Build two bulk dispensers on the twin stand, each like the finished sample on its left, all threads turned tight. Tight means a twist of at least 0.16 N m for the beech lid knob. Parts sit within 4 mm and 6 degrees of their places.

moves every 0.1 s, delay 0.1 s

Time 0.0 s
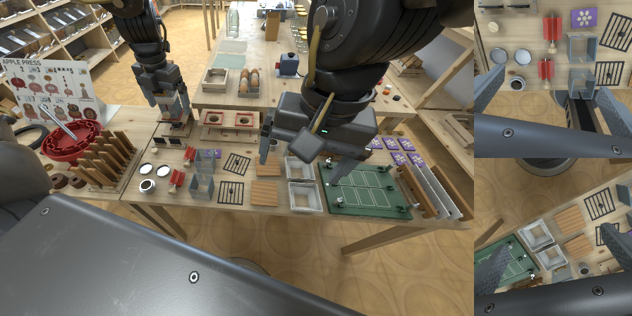C553 R528565291500600500405500532110e589486279 L450584359500600500595500468110e400502325

hold
R500498500 L500498500
R500495500e500495500 L500494500e500495500
R500489500e500489500 L500489500e500489500
R500484499e500484501 L501484499e500483501
R500480499e500480500 L501480499e500480500
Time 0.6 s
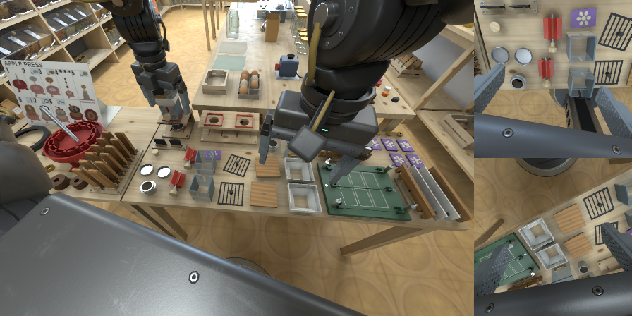C553 R528565291500600500405500532110e589486279 L450584359500600500595500468110e400503325

R500476500e500477498 L500475500e500478499
R501474500e500477497 L500474500e500477499
R501477500e501478499 L500477500e500478499
R500478500e500479500 L500478500e500478500
R500479500e500479500 L500479500e500479500
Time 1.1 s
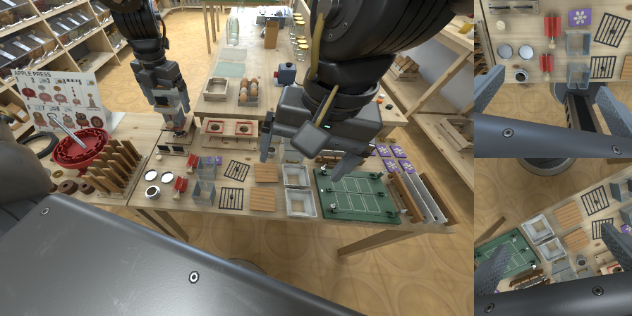C553 R528563292500600500405500532110e589486278 L450582359500600500595500468110e400503325

R500480500e500480500 L500480500e500480500
R500481499e500481501 L500482499e500481500
R500480499e500480500 L500481499e500481500
R500480500e500480500 L500480500e500480500
R500480500e500480500 L500479500e500480500
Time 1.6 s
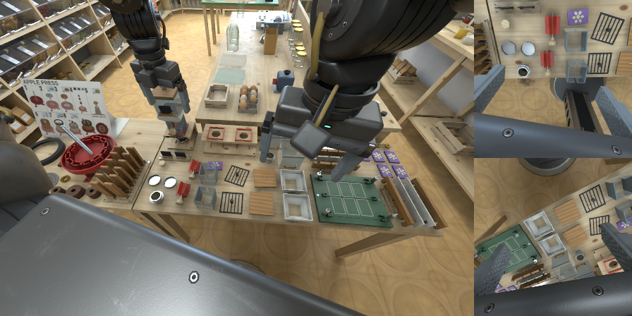C553 R528563291500600500405500532110e589486278 L450582358500600500595500468110e400502324

R500481500e500480501 L500480500e500480500
R500480500e500480501 L500480500e500480500
R500480500e500480500 L500480500e500480500
R500479500e500479500 L500480500e500480500
R500479499e500479500 L500479499e500479500
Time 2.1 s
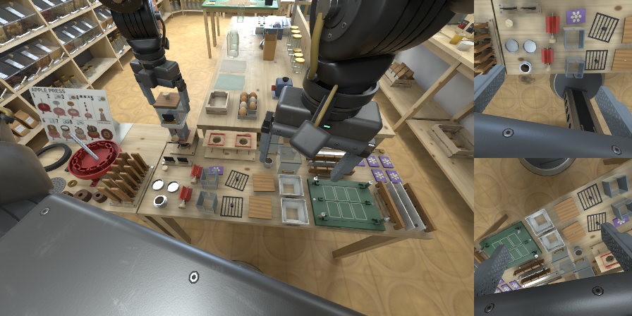C553 R528563292500600500405500532110e589486278 L450582359500600500595500468110e400503324

R500480499e500480500 L500479499e500479500
R500481500e500480501 L500480500e500480500
R500479500e500479500 L500480500e500480501
R500480500e500480501 L501481500e500480501
R500484500e500482503 L500484500e500481501
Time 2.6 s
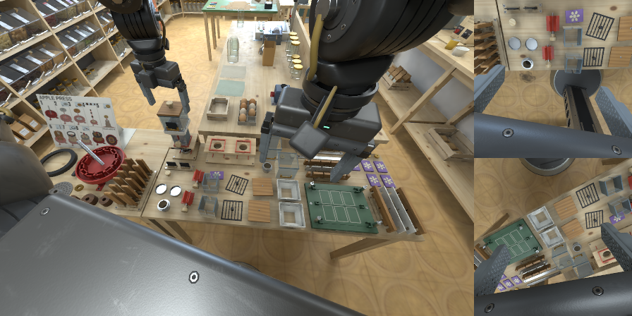C553 R528563291500600500405500532110e589486278 L450582359500600500595500468110e400503325

R500490500e500487503 L500489500e500486501
R501495500e500493501 L500495500e500493501
L500498500e500498500
hold
hold
hold
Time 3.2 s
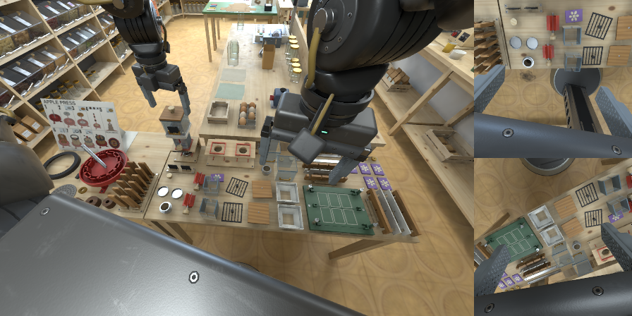C553 R528565291500600500405500532110e589486279 L450584359500600500595500468110e400502325

B500500501
B500500505
B500500512
B500500520
R498499500 B500500527
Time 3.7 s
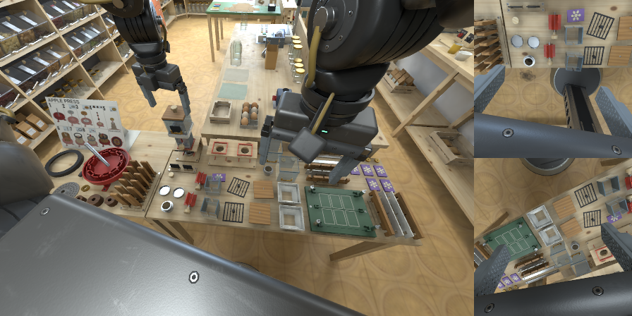C553 R528565292500600500405500532110e589486278 L450584359500600500595500468110e400502326

B500500534
L498500499 B500500541
B500500549
B500500555
B500500560
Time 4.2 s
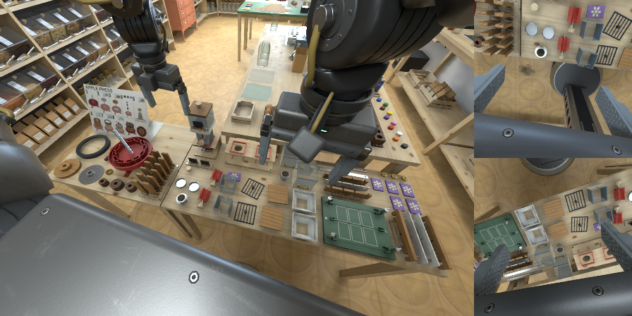C553 R528565292500600500405500532110e590486277 L450584358500600500595500468110e401502327

B500500564
L499499499 B500500569
R499500499 B500500574
B500500576
B500500579
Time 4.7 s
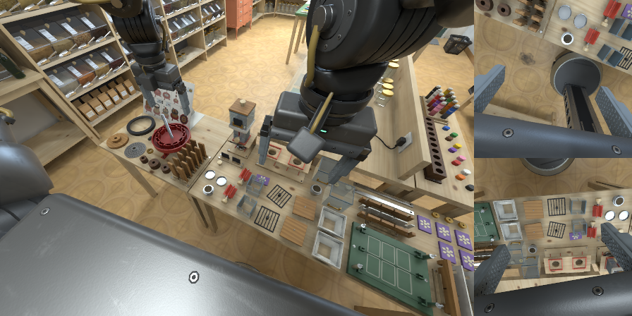C553 R528565291500600500405500532110e591486276 L449584358500600500595500468110e402502327

B500500583
B500500584
B500500584
B500500584
L500500499 B500500585
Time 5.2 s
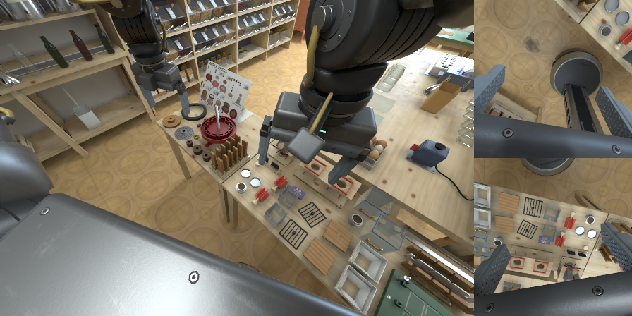C553 R528565291500600500405500532110e591486276 L450584358500600500595500468110e403502328

B500500583
B500500580
B500500579
B500500576
B500500573
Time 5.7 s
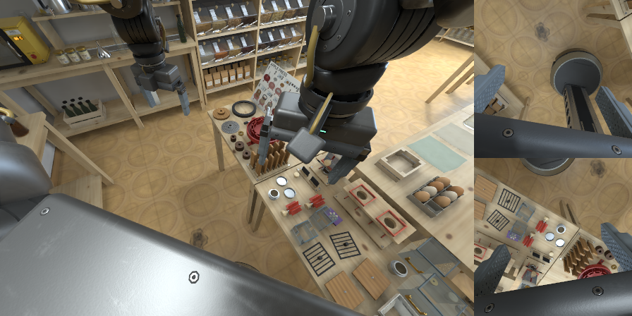C553 R528565291500600500405500532110e591486276 L449584358500600500595500468110e402502327

B500500568
B500500562
L501499500 B500500556
B500500550
B500500544
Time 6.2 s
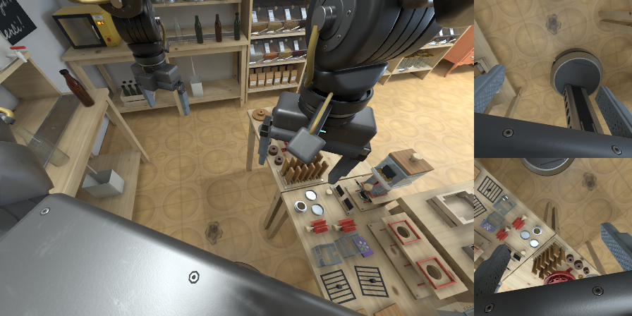C553 R528565291500600500405500532110e591486277 L450584358500600500595500468110e401502327

B500500538
L501500500 B500500531
R501500500 B500500523
L502500500 B500500516
R502500500 B500500508
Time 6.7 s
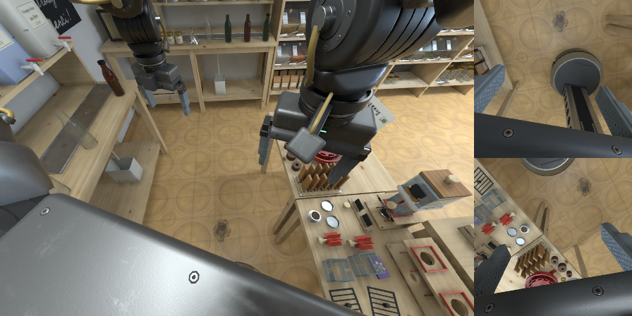C553 R528565292500600500405500532110e590486278 L450584358500600500595500468110e400502325

L502499500 B504500503
R502500499 B514500500
B529500500
B542500500
B553500500
